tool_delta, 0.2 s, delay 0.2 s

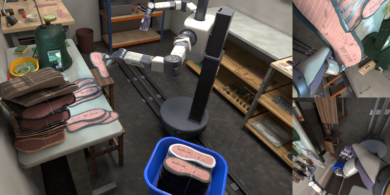R 4 786 1843, -25 -2 -97, -14 99 2, 47, tips 15 16 124, 21 78 126, 4 77 125, -12 78 122, -28 80 109. L -240 776 1304, -58 -4 81, 12 -99 4, 0, tips 15 -39 124, 22 -50 126, 4 -49 123, -12 -46 120, -28 -49 109. Base. Camera 1706, 4 65 76, 100 -6 0

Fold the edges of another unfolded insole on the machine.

R493499501501495500501t500500500i500500500m500500500r500500500l500500500 L384519535496465499500t504492498i498510496m500501500r500500500l500499500 B500500500
